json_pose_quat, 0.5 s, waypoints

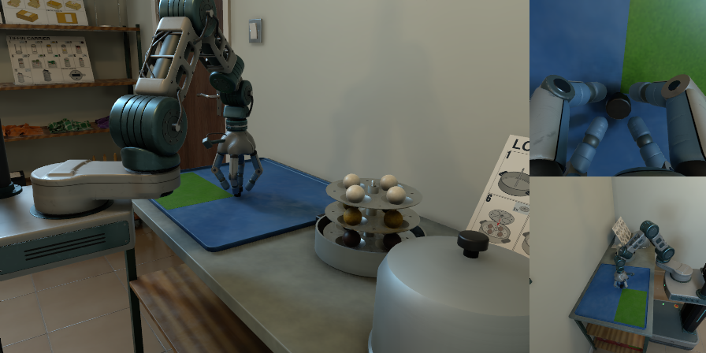R 517 117 858, -1 -1 -100, 65 76 -1, 44, tips 0 -31 158, 31 0 157, 0 31 158, -31 0 157. Base. Camera -79 -905 1243, 54 79 -29, 83 -56 1
{"arm": {"position": [0.517, 0.117, 0.858], "rotation": [0.001, -0.345, -0.938, 0.004], "gripper": 0.044, "thumb": [0.000, -0.031, 0.158], "index": [0.031, 0.000, 0.157], "middle": [0.000, 0.031, 0.158], "ring": [-0.031, 0.000, 0.157]}, "base": [0.000, 0.000, 0.000]}

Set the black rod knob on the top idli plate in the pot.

{"arm": {"position": [0.517, 0.117, 0.851], "rotation": [0.000, -0.350, -0.937, -0.002], "gripper": 0.043, "index": [0.030, 0.000, 0.157], "middle": [0.000, 0.031, 0.157]}, "base": [0.000, 0.000, -0.001]}
